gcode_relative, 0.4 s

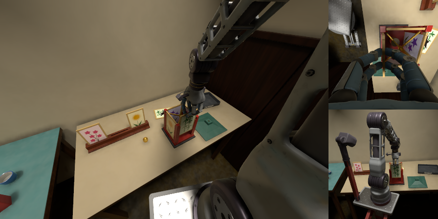R 646 -11 1017, 1 2 -100, 94 34 1, 0, tips 18 -7 147, 18 9 147, -18 9 146, -18 -8 146. Base. Head -9 43. Camera 286 177 1402, 72 -12 -69, -16 -99 0

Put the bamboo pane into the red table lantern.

G91 G1 X0.5 Y-0.1 Z-44.6 A0.0 B0.0 C0.0 S0.0
